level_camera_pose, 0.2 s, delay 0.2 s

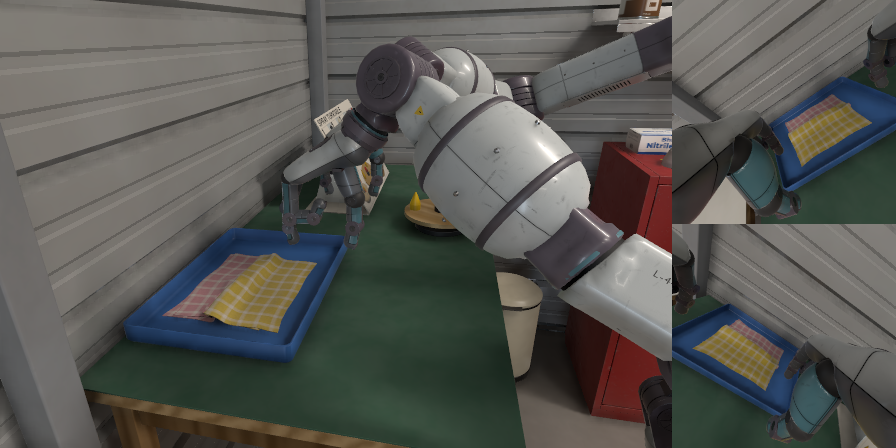R 22 279 864, 1 100 0, -97 1 24, 45, tips 22 13 153, 22 103 155, 9 54 93. L -31 280 632, 0 100 -1, 97 -1 -24, 46, tips 21 -12 153, 21 -103 155, 9 -55 92. Base. Camera 1290, -1 38 92, 100 3 0
R505570466501600500403501524045t500500500i500500500m500500500 L492570408500600499597499476046t500500500i500500500m500500500 B500500500

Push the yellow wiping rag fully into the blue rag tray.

done
